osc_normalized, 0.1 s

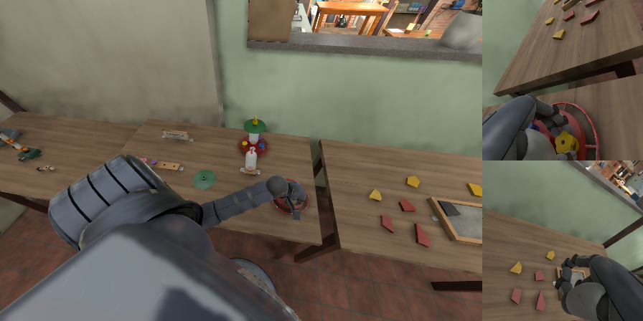R 541 -278 1241, 0 0 -100, 100 0 0, 0, tips 33 78 94, 29 110 122, 5 40 64, -10 38 58, -22 37 54. L 465 70 845, 1 -1 -100, -89 46 -1, 20, tips 15 -29 124, 24 -63 125, 6 -65 124, -10 -43 56, -22 -42 51. Base. Head 41 52. Camera 104 50 1505, 47 41 -79, 66 -75 0

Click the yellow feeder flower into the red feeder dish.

[0.000, 0.000, 0.000, 0.000, 0.000, 0.000, 1.00, 0.000, 0.000, 0.000, 0.000, 0.000, 0.000, 0.000, 0.000, 0.000, 0.000, 0.000, 0.000, 0.000, 0.000, 0.000, 0.000, 0.001, 0.028, 0.000, 0.000, 0.000, 0.87, -0.012, 0.088, 0.047, 0.007, -0.041, 0.018, 0.001, -0.041, 0.021, 0.000, 0.000, 0.000, 0.000, 0.000, 0.000, 0.000, 0.000, 0.000, 0.000, 0.000]
